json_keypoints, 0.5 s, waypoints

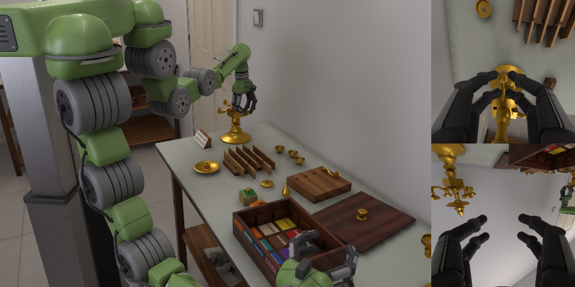R 544 -259 1005, 52 85 0, -85 52 0, 54, tips 18 -35 146, 18 35 147, -18 35 147, -18 -34 147. L 330 708 939, 9 5 -99, -80 -59 -10, 15, tips 19 15 147, 18 -16 147, -18 -10 146, -18 12 146. Base. Camera 406 -842 1495, -12 90 -42, 99 12 -2
{"right": {"points": [481.0, -361.9, 1004.8, 575.0, -278.7, 1004.8, 512.2, -240.3, 1004.5], "thumb": [18.4, -35.0, 146.2], "index": [18.4, 34.6, 146.6], "middle": [-18.4, 34.6, 146.6], "ring": [-18.4, -34.5, 146.5]}, "left": {"points": [319.3, 702.8, 1058.7, 315.8, 697.9, 937.6, 343.9, 718.8, 941.0], "thumb": [18.7, 15.2, 146.9], "index": [18.4, -16.0, 147.1], "middle": [-18.4, -10.1, 146.4], "ring": [-18.4, 12.0, 146.5]}, "base": [0.0, 0.0, 0.000]}

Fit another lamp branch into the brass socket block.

{"right": {"points": [480.4, -361.0, 1004.6, 575.0, -278.5, 1004.7, 512.3, -239.6, 1004.9], "thumb": [18.4, -35.2, 146.2], "middle": [-18.4, 35.4, 146.7], "ring": [-18.4, -34.6, 146.6]}, "left": {"points": [342.6, 678.3, 1099.0, 333.8, 669.8, 977.0, 374.1, 700.4, 982.5], "thumb": [18.7, 23.6, 146.1], "index": [18.4, -23.7, 146.3], "middle": [-18.4, -23.0, 146.5], "ring": [-18.4, 22.5, 146.6]}, "base": [-0.1, -0.1, 0.000]}
